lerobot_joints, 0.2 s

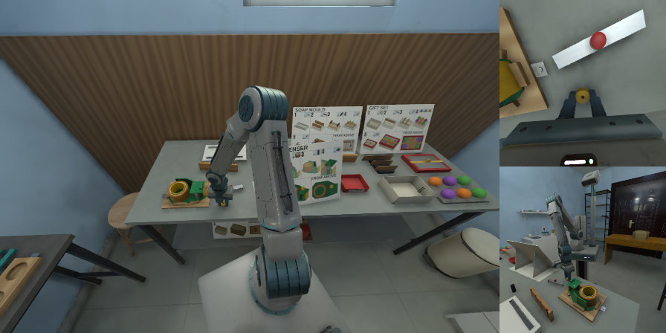R joints 19 40 30 127 -48 26 -100, 451 47 12, -1 0 -100, -50 -86 1, 25. Torso joints 519. Base. Head -25 46. Camera -4 116 731, 63 -29 -72, -42 -91 0
{"j1.pos": 18.9, "j2.pos": 39.7, "j3.pos": 30.3, "j4.pos": 126.5, "j5.pos": -47.8, "j6.pos": 26.0, "j7.pos": -99.6, "grip.pos": 23, "t1.pos": 518.7, "forward.pos": 0.0, "left.pos": 0.0, "turn_left.pos": 0.0, "pan.pos": -25.1, "tilt.pos": 45.9}

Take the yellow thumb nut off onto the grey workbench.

{"j1.pos": 18.9, "j2.pos": 39.7, "j3.pos": 30.2, "j4.pos": 126.5, "j5.pos": -47.8, "j6.pos": 26.0, "j7.pos": -99.6, "grip.pos": 32, "t1.pos": 518.7, "forward.pos": 0.0, "left.pos": 0.0, "turn_left.pos": 0.0, "pan.pos": -25.2, "tilt.pos": 45.9}
